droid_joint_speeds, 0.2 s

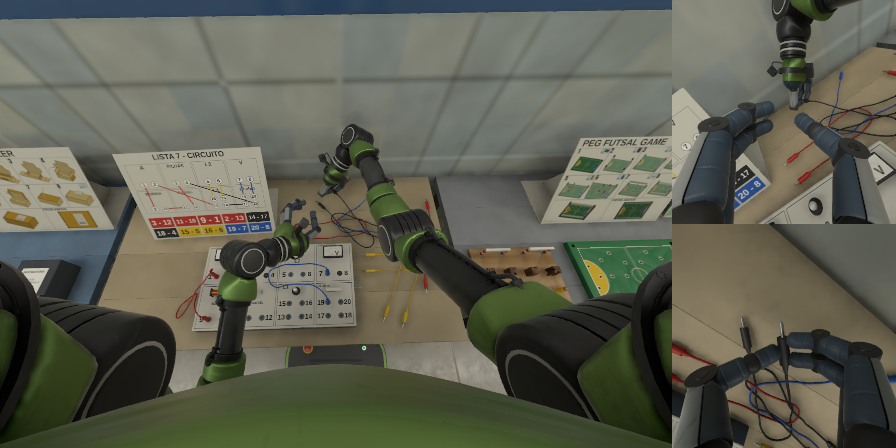R joints -15 39 50 39 -101 63, 644 13 49, 10 10 -99, 68 -74 0, 6, tips 0 -11 128, 12 11 130, -12 11 130. L joints -9 -25 139 38 -73 34, 459 82 216, 92 -23 -33, -38 -78 -50, 23, tips 0 21 145, 12 -19 146, -12 -19 147. Torso joints 637. Base. Head 0 62. Camera 96 0 825, 47 0 -88, 0 -100 0

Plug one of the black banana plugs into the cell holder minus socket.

[0.11, -0.17, 0.32, 0.04, 0.17, 0.93, 1.00, 0.000, 0.000, 0.000, 0.000, 0.000, 0.000, 0.000, 0.000, 0.000, 0.00, 0.00, 0.00, 0.00, 0.00, 0.00, 0.82, 0.000, 0.000, 0.000, 0.000, 0.000, 0.000, 0.000, 0.000, 0.000, 0.000, 0.000, 0.000, 0.00, 0.00, 0.00]
